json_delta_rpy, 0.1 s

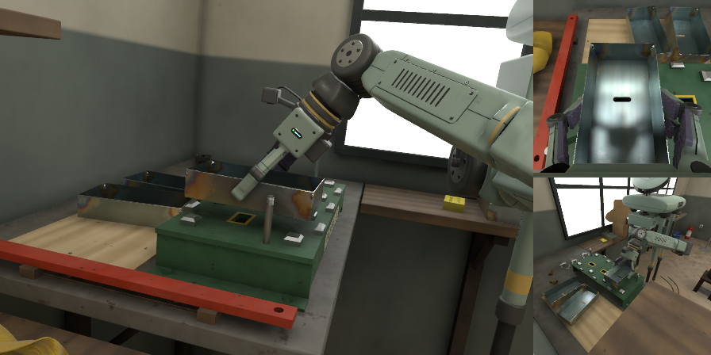R 596 141 124, 60 1 -80, 1 -100 0, 100. Base. Camera 405 762 289, 25 -94 -23, -96 -28 9

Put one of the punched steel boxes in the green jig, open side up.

{"arm": {"position": {"x": -0.5, "y": 0.2, "z": -8.8}, "grip": 0.70}}
